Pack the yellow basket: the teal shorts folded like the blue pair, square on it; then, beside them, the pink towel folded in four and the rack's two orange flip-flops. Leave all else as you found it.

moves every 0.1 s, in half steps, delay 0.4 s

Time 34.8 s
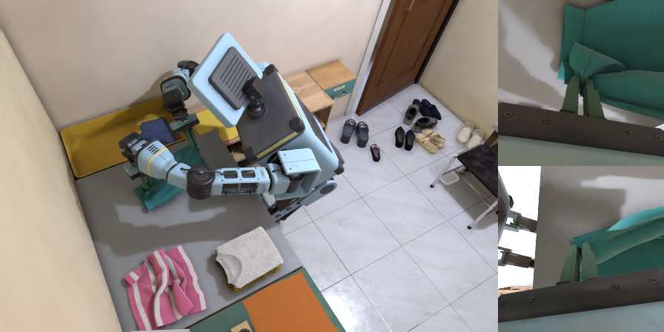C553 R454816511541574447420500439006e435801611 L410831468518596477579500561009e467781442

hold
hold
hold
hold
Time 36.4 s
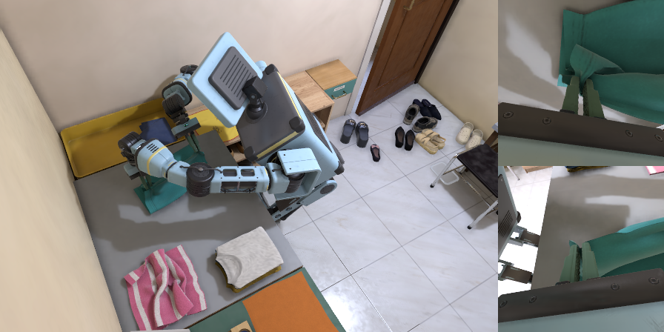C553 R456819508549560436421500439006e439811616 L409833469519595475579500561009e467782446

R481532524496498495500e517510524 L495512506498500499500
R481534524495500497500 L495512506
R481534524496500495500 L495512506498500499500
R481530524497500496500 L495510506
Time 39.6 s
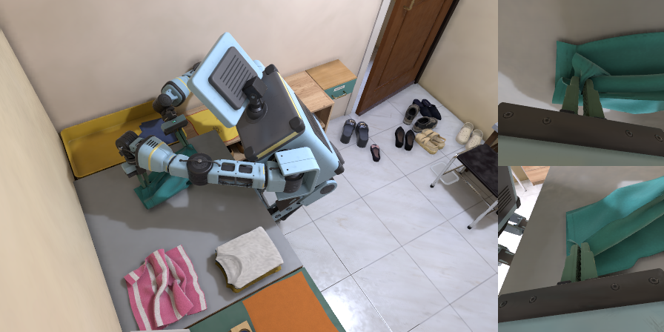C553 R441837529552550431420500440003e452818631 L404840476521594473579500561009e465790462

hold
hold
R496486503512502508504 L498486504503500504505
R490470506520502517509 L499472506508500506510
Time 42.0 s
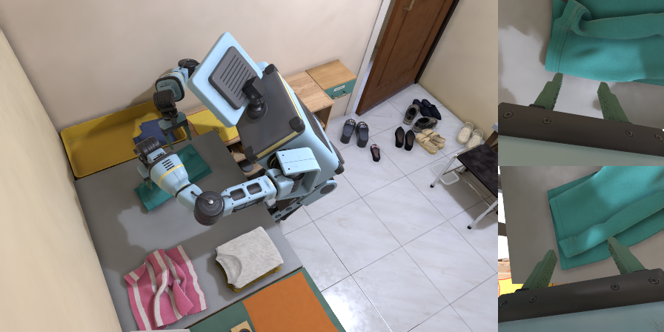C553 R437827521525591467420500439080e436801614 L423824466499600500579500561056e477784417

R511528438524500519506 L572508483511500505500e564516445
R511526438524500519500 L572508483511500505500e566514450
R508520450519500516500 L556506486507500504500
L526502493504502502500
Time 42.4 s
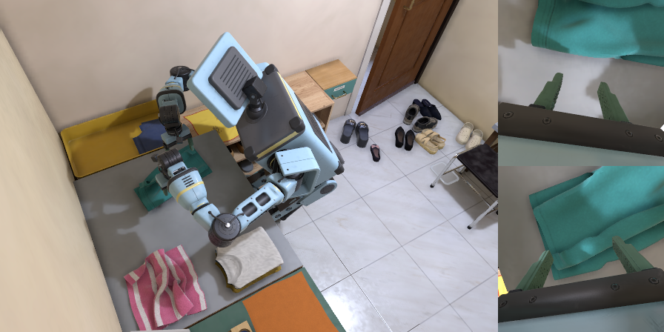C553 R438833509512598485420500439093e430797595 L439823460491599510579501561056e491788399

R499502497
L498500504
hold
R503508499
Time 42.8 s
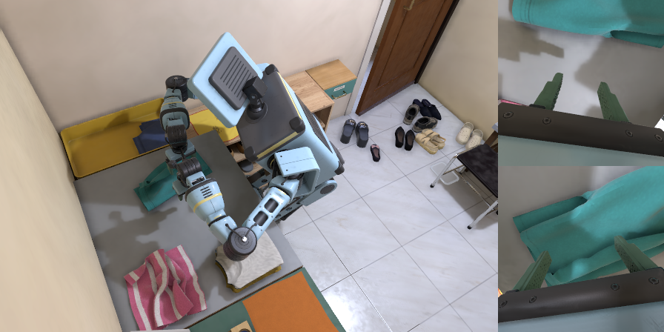C553 R440837497500600500420500439099e429793574 L452825456487598516579500561056e504791389

R503526499
R501538498
R502540496
R498528504
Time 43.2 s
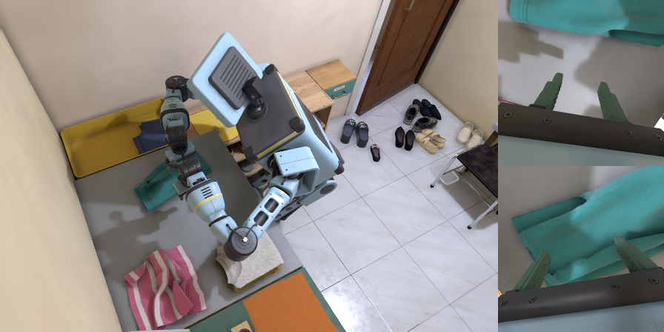C553 R440837498500600500420500440099e429793573 L452825456487598517580500560056e504791388

R487514516
R480504526 L500500500
R479500528
R479498528e498490530
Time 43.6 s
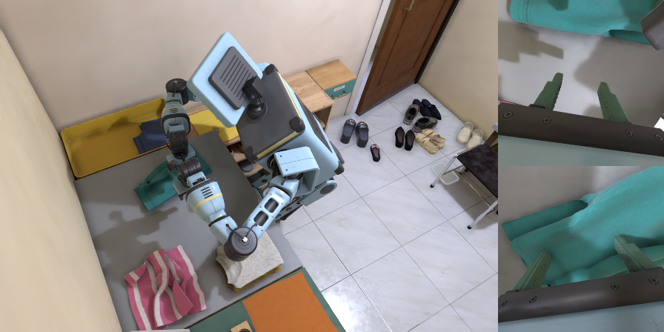C553 R441845497500600500420500439099e429797573 L452825456487598517580500560056e504791388

R479498528
R477500527
R479500528
R479500528
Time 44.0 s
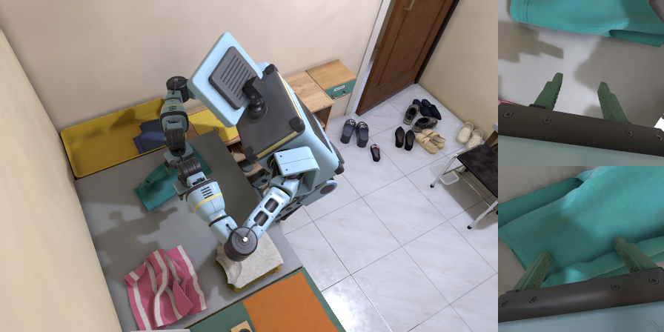C553 R437846502500600500420500439099e429799578 L452825456487598517580500560056e505791388

R480500526
R480500526
R479500528
R479500528
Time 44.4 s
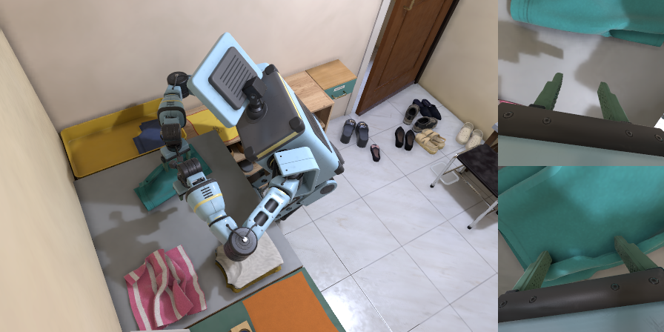C553 R432846508500600500420500439099e429797584 L452825456487598517580500560056e504791388

R479500528
R477500527
R477500527
R479500528
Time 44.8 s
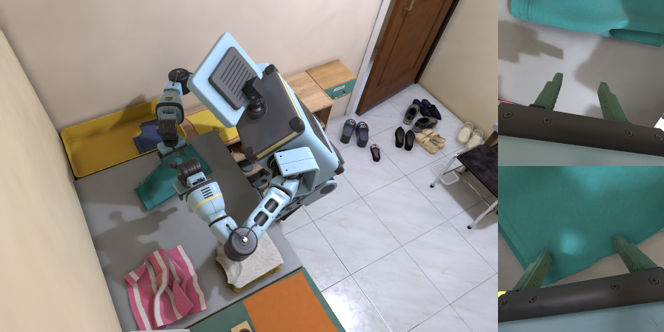C553 R428846514500600500420500439099e430798590 L452825456487598517580500560056e504791388

R480500526
R480500526
R479500528
R480490521501500498493
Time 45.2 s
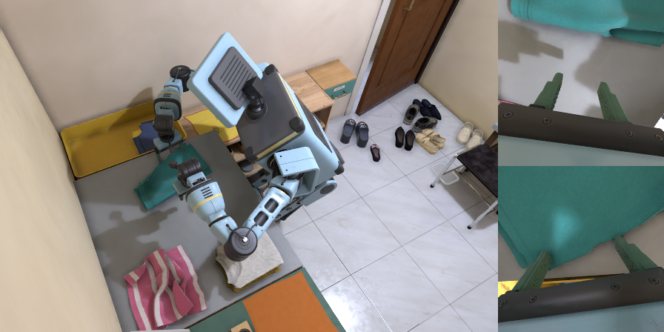C553 R423846520500600500420500439099e430798596 L452825456487598517580500560056e504791388

R487470509e500478504
R490456502500500500487
R490452502
R491464500
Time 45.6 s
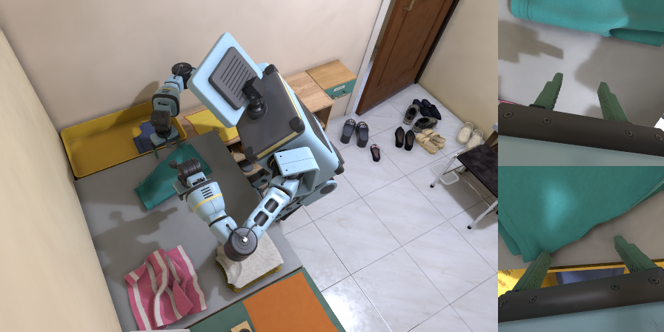C553 R418846526500600500420500439099e432798601 L452825456487598517580500560056e504791388

R496484500
hold
hold
R506502483498500499495 L486514531498500499503
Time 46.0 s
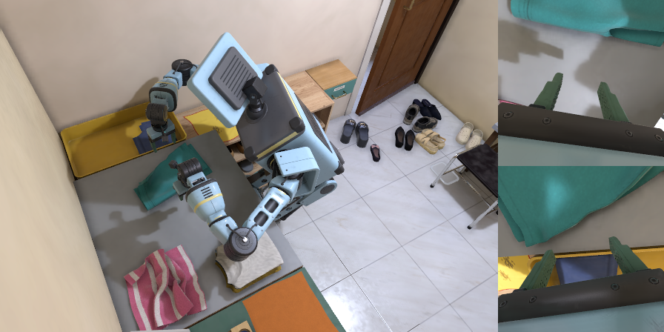C553 R416837527500600500421500439085e432793601 L452825456487598517580500561056e504791388

R511504465496500498490 L474530565496500498507
R510506458496500498500 L468536580497500496500
R512506459496500498495 L467534578497500496503
R515506458497500496500 L470534577496500498500e438504560
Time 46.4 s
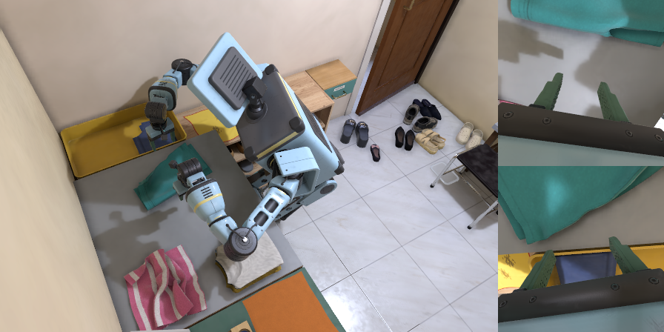C553 R416836527500600500420500439083e431792601 L451825457487598516579500561056e504791388

R514506460497500496500 L472534573496500498500
R508514471496500498500 L478534552496500498500
R505524482496500498496 L486536531496500498500
R506530488 L491536522496500498500
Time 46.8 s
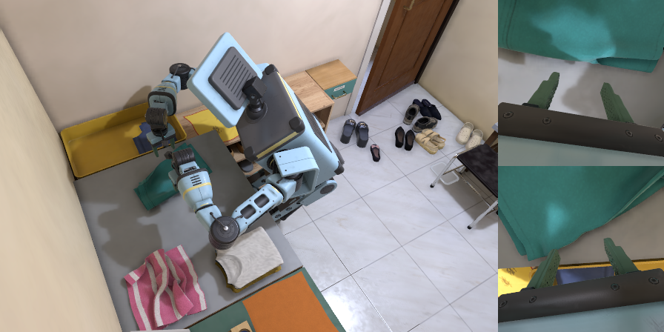C553 R418837518502600497421500439070e430794595 L445833474490599514580499560066e490794399

R506528488498500499500e500508496 L492534521496500498500
R504520493 L495526511
R501514498 L498516504
R500512500 L500512500
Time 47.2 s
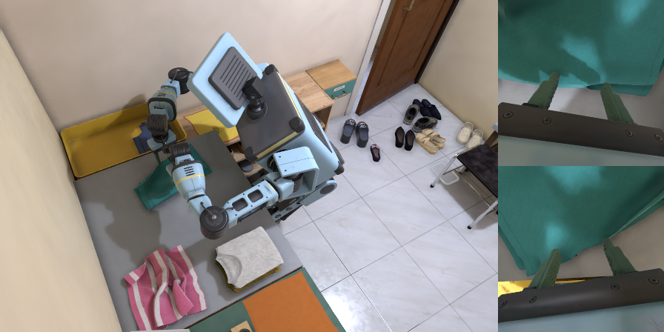C553 R420841512504600496421501439066e429796590 L441840484492599511580500561066e481796410

R500512500 L500512500
R500512500 L500512500
R500512500 L500512500
R500512500 L500514500
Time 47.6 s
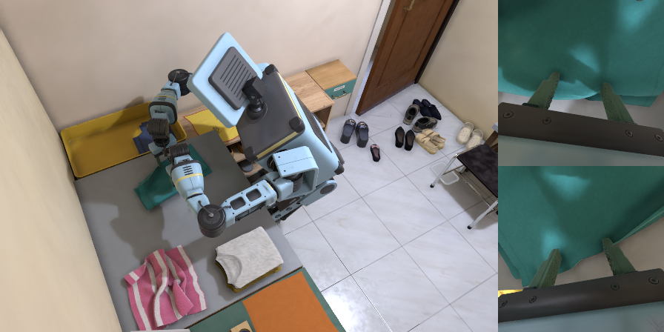C553 R421845510504600495421500439066e429797589 L440845486493599510580500561066e479798413

R500510500 L499514497
R499506502
L500506500
L500506500
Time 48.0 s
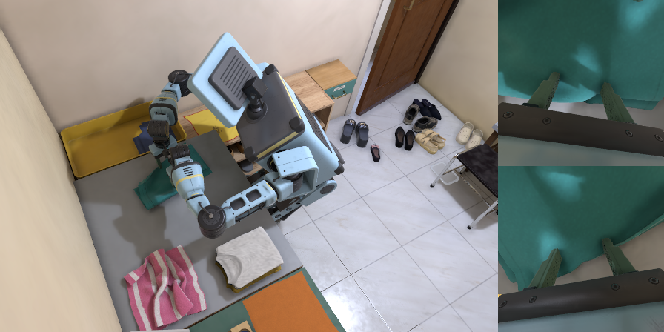C553 R421848510504600495421500439065e430799589 L440848487493599510580500561066e479800413

R500504500
R500504500500500500492 L501506498500500500492
hold
hold
hold
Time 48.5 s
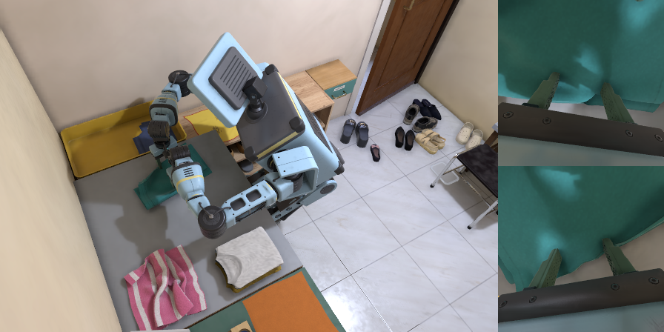C553 R421848511504600495421500439065e430799589 L440849486492599510580500561066e479801413

R500504500500500500492 L500506500501500498492
hold
hold
hold
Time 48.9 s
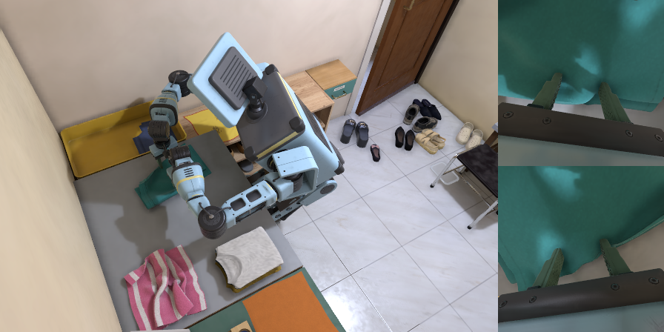C553 R421848510504600494421500439058e430799589 L440849486492599510580500561058e480801413

R500504500501500498493 L500506500498500499492
hold
R500504500500500500500
hold
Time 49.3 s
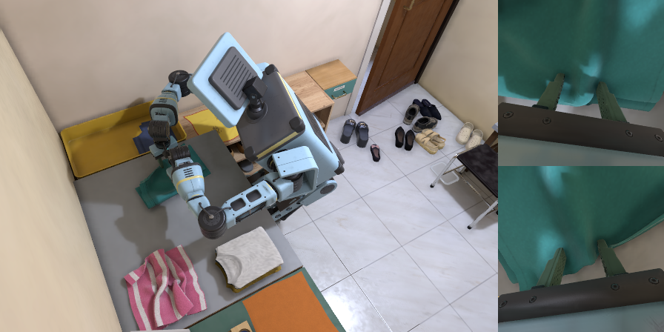C553 R421848510504600494421500439050e430799589 L440849486492599510580500561051e480801413

hold
R500504500500500500492 L500506500500500500492
hold
hold
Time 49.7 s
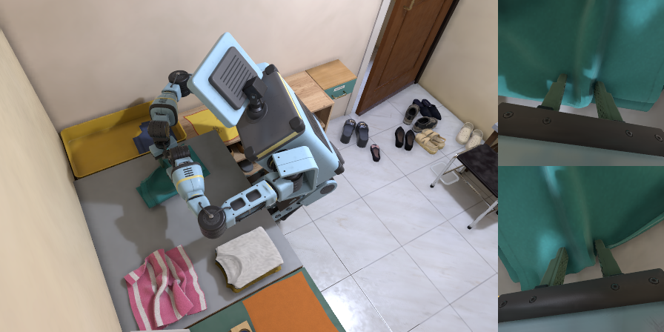C553 R421848510504600495421500439044e430799589 L440849486492599509580500561044e479801413

L500506500501500498500
R499504502500500500492 L500506500501500498492
hold
hold
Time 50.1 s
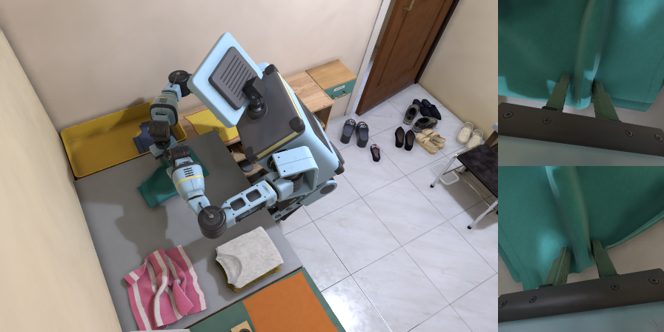C553 R421848510504600494421500439036e430799589 L440849486492599509580501561036e479801413

R498506499
R498506499501500498492 L501506498500500500492
hold
hold
hold
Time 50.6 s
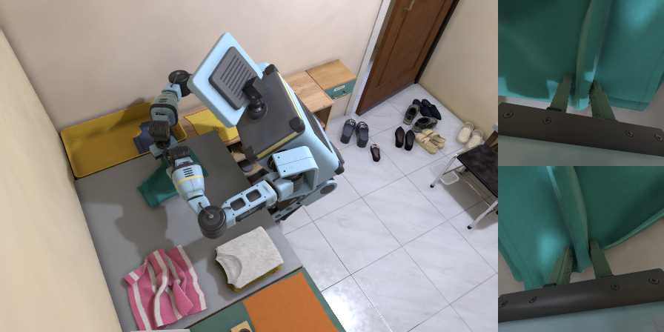C553 R421848511504600494421500439029e430799589 L440849486492599510580500561029e479801413

R499506502500500500492 L500508500499500497491
hold
R500506500
R500506500500500500492 L501508498500500500492
hold
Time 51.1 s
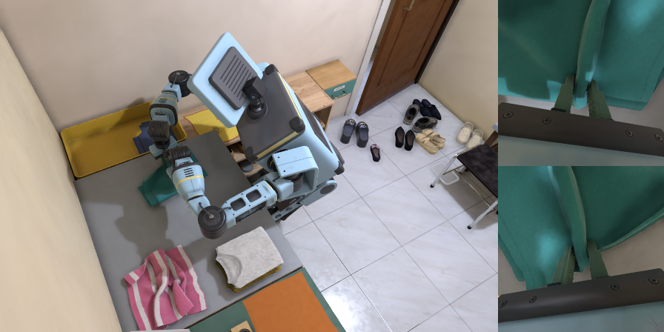C553 R421848510504600495421500439021e430800589 L440849486492599510580500561022e480801413

R499508502500500500494 L499508497500500500494
R499508502501500498494 L499508497498500499494
R499508502501500498495 L499508497498500499495
hold
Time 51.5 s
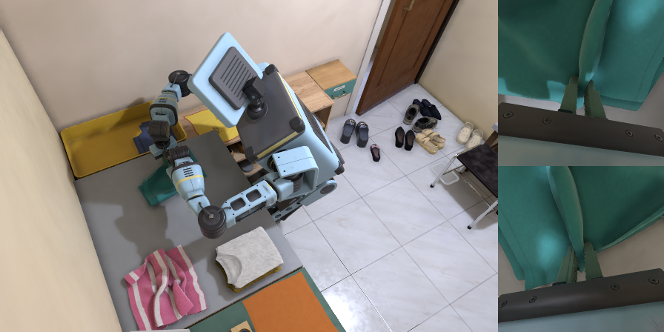C553 R421848510504600494421500439012e430800589 L440849487493599510580500561012e479801413

hold
hold
hold
R497492501 L499492497
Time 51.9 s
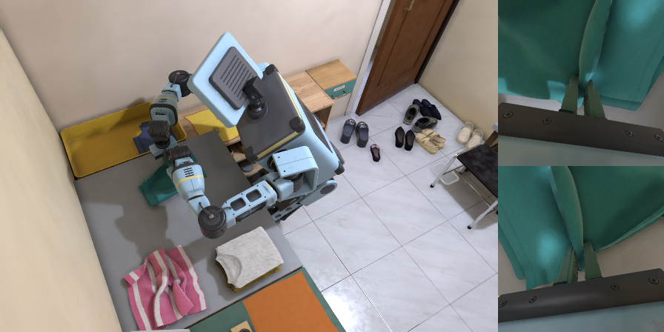C553 R421848510505600494421500439010e430800589 L440848487492599510580500560010e480801413

R497474501 L499474497
R500462500 L498464499
R500458500 L500460500e497472501
R500460500 L502458501
R500460500 L500460500
R500458500 L500460500
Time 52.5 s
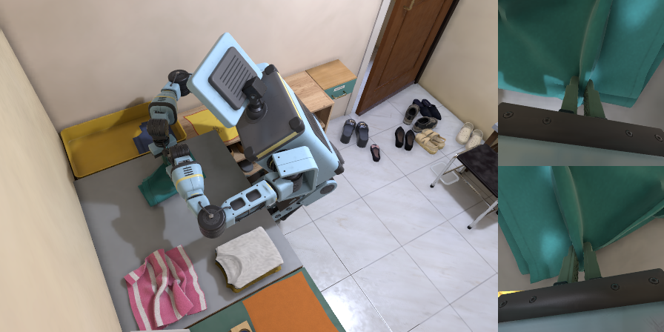C553 R421844511505600494421500439010e429798589 L440845486493599510580500561010e479799413

R500462500 L502462501
R500478500 L500476500
hold
R500500500 L500500500
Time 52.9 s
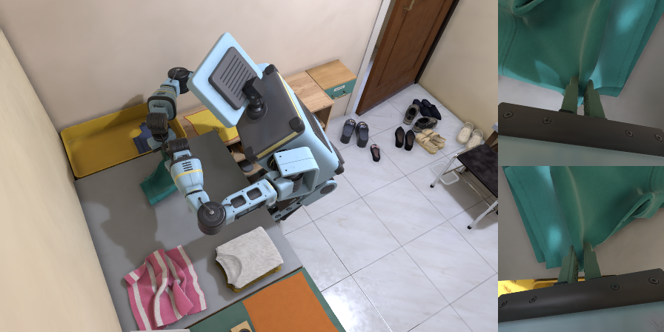C553 R421835511505600494421500439010e429794588 L440836486492599510580500561010e479794413

hold
hold
hold
R496476498499498502500e501480503 L497476501499498502500
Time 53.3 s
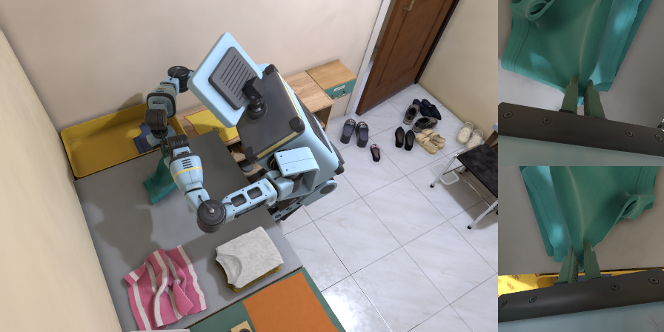C553 R421831511505600494421500439010e429792588 L440832486493599510580500561010e479791413

R494450499498498504500 L496450500
R494436499497498505500 L496438498498498504500
R495438497498498504500 L496440498496496503500
R493440496498498504500 L496440500495496504500
R488442496495496504500e505456498 L494440499495498504500e499458511
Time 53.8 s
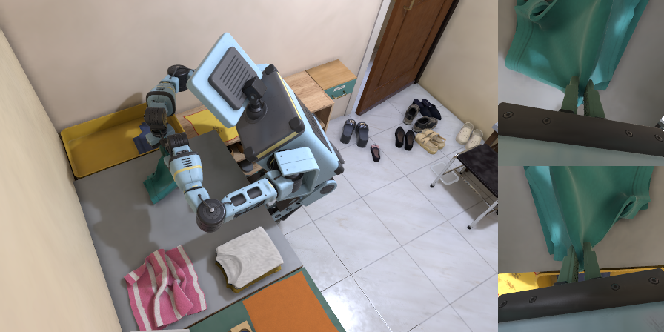C553 R420828510504600494421499439010e429790588 L439828486492599509579501561010e478790414

R476448494492494507500e508450506 L483446498494496508500e498456513
R463452490489492512500e507462504 L471450494490492511500e496458521
R457454487488492514500 L463454493488490514500e499448524
R455454486486492513500 L461454493488490514500e505442521
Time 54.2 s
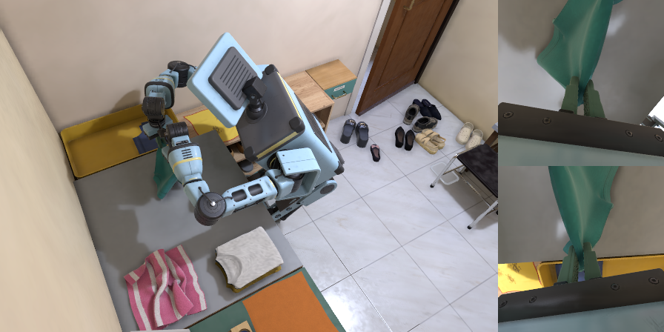C553 R419814510501600492422496437010e430783587 L438815486489599507578505563010e478783416

R457454487486492513500 L463454493488490514500e502448526
R459458488488492514500 L467456494488492514500e500460527
R475474492493494510500 L479474496491496509500
hold
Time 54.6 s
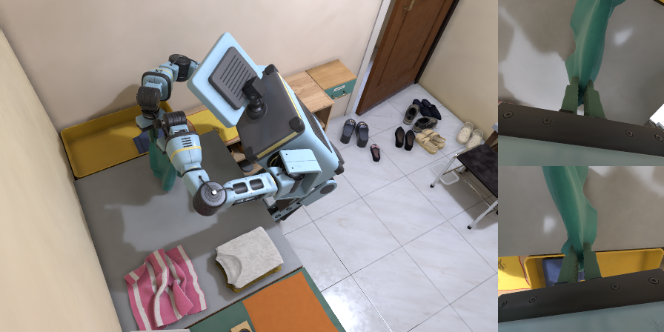C553 R412805508494599486426486434010e431775587 L433806485482598500574514566010e478773420

R500500500
hold
hold
R500500500 B499500495
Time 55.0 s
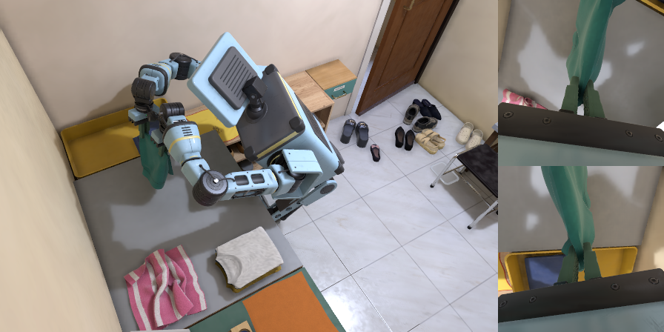C553 R404797505487596477432474432010e431772586 L426797484473596490568526568010e478764424

B498500483
L502498501 B496500466
B495501451
B493501440
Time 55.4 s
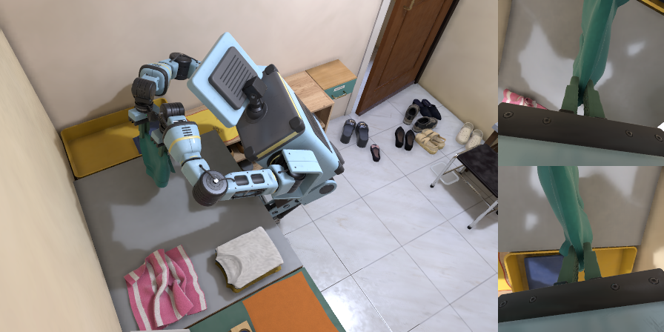C553 R404797506486596477432474432010e431772587 L426797484473596490568526568010e478764424

B492501434
B492500433
B493500436
B494501444
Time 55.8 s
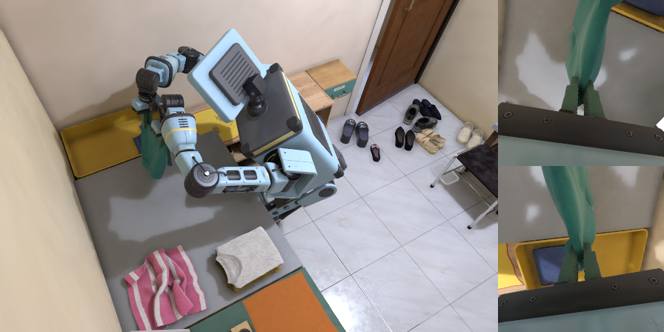C553 R404797523484596479424474440010e439772597 L424797499472596494576526560010e470764432

B495501456
B497500470
B499500487
hold
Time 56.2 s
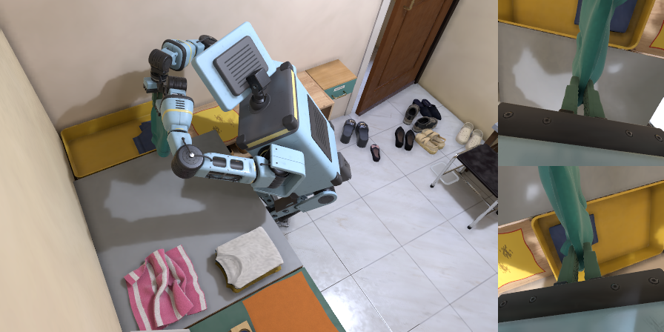C553 R410797553480596482414474456010e459772619 L425797526472596499586526544010e457764451

R498500499
hold
hold
hold
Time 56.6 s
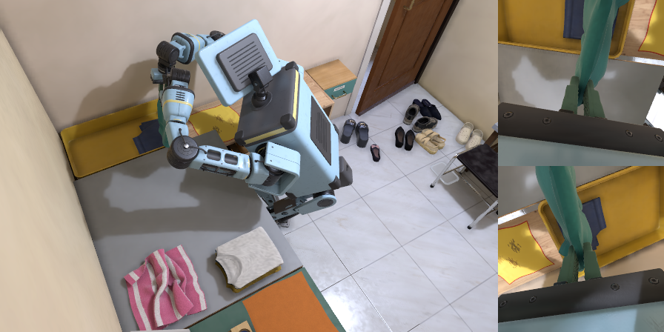C553 R414797563479596484411474463010e470772628 L426797535471596501589526537010e451764460

hold
hold
hold
R477500511500498504500 L478500509497498505500
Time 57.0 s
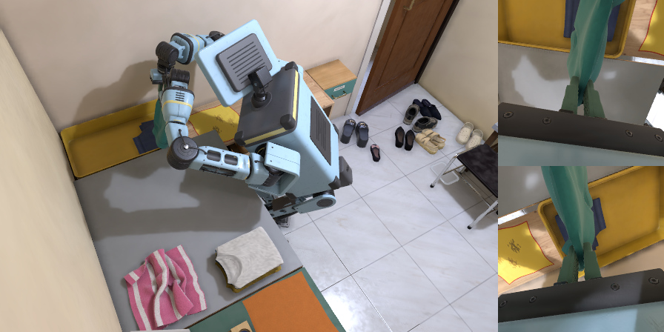C553 R414797563479596484411474462010e469772627 L426797535472596501589526537010e451764460

R452500518497498510500 L454500519495496509500
R442502522496498512500 L445500524495496511500
R442500522496498512500 L445500524495496511500
R444498521496498512500 L446498522496498512500
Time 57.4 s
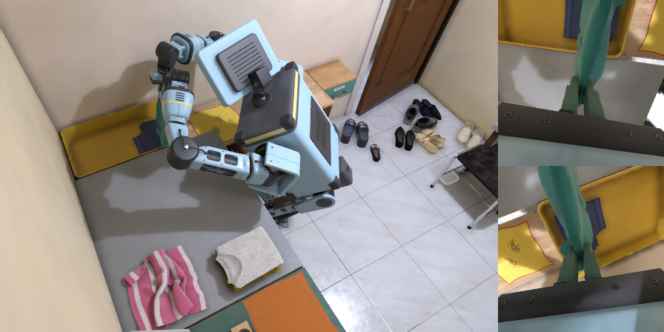C553 R413797563478596484411474462010e470772627 L425797535471596501589526537010e451764460

R444500521496498512500 L446498522496498512500
R444502521498496513500 L444500521496496512500
R444502518498496513500e497502492 L444500521495496513500
R445506510495498513500e496502491 L447506511494496512500
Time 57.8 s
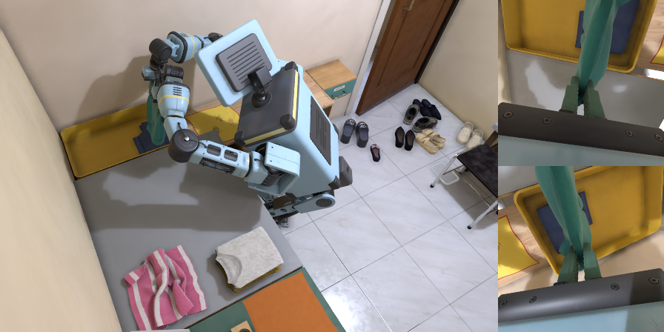C553 R402797567472594481414467461010e469774627 L415797539465594497586533539010e451764468

R449512499495498513500 L451512500495496511500
R448518492498498513500 L452516493495496511500
R448516492496498512500 L450516492495498511500e502504514
R448516492496498512500 L451516495495498511500
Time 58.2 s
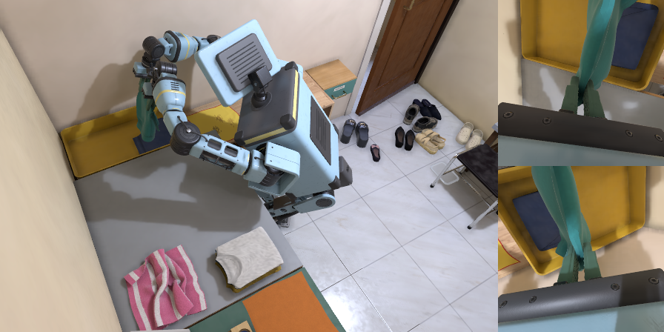C553 R388797572464591478419458460010e467775625 L402798545457590492581542540010e452764477

R449516494496498512500 L453514496495496511500
R450516492496498512500 L454516494495496511500
R452516493496500512500 L456514493496498512500
R471508496498500508500 L471508494498498508500
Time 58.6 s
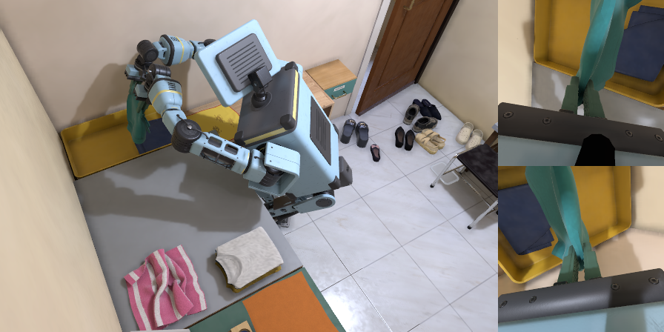C553 R377801571457587475423450460010e465778620 L391801543451586487577550540010e452766481

R491502500 L491502500
hold
hold
hold
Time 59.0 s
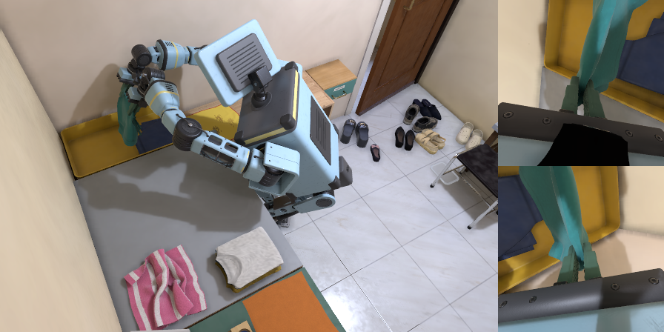C553 R367804569451583472427444460010e462780613 L382804542445582484572556540010e452769486

R496516495498500504500 L496514495498500504500
R492530494496500507500 L491530495495500506500
R488538494495500509500 L489538495494500508500
R488534496495500509500 L489536495495500509500
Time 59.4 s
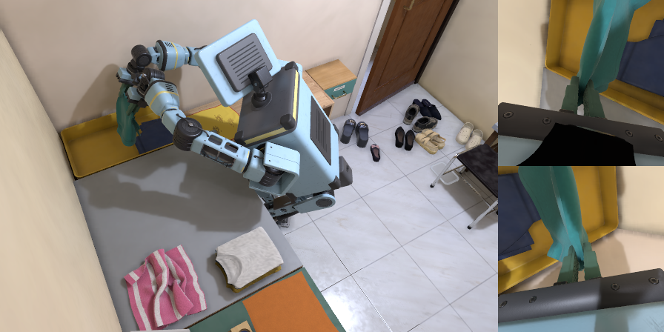C553 R366804569450582472428443460010e462781613 L381805543444581483572557540010e452769486

R489534495495500509500 L490534493495500509500
R490534493495500509500 L489534495495500509500
R489536495495500509500e504522513 L489536495495500509500
R489536495494500508500 L489534495496500507500e495514497
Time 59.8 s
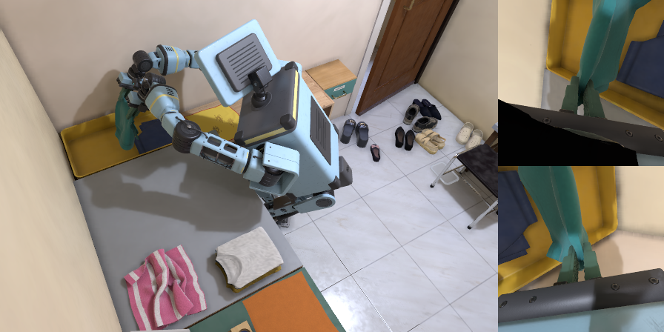C553 R364811568446579470431438462010e462785615 L379811541441578481569562538010e451772486

R489534495494500508500 L490534493496500507500e497508501
R492536494496500507500e500514504 L491534495496500507500e497514501
R496536498e504522506 L496538498497500505500e499520502
R502536501499500502500 L500538500
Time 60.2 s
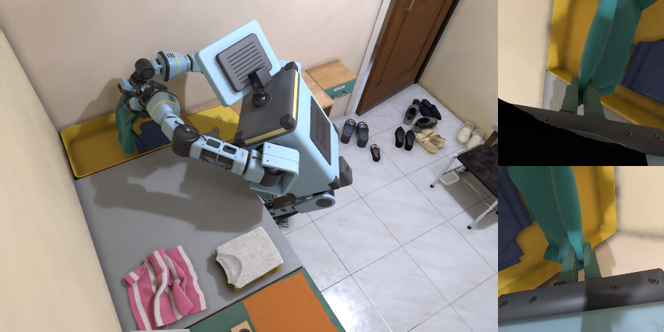C553 R362818567441574468435433464010e463791617 L377819540436573478565567536010e450776485

R503540504 L504538502
R503536504 L505536503
R512534506501500498500 L512534506501500498500
R520532510502500496500 L520532510502500496500
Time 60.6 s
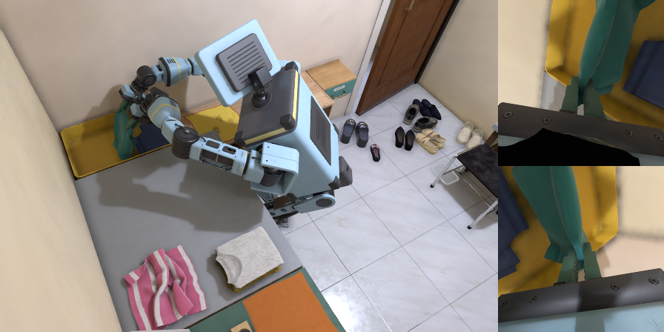C553 R361826566438571466438430466010e463795618 L376827539433570477562571535010e449779485

R522532514502500496500 L522530514502500496500
R524530514502500496500 L522530514502500496500
R524532514503500495500 L522532514502500496500
R524530514503500495500 L524530514503500495500
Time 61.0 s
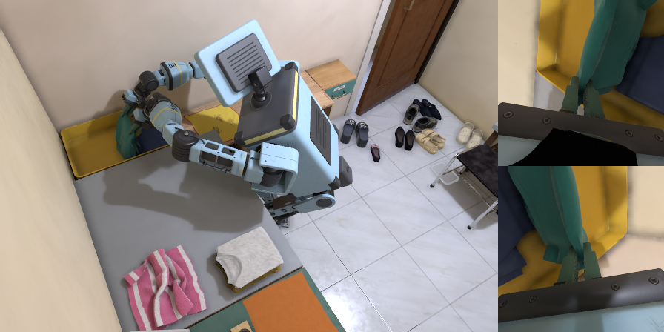C553 R363834567439571466438430465010e464800620 L378835540433571477562570535010e449783485

R529526515503500495500 L530526515504500493500
R533522519504500493500 L535522520504500493500
R537520521505500491500 L537520521504500493500e502502510
R537518521505500491500 L537520521505500491500
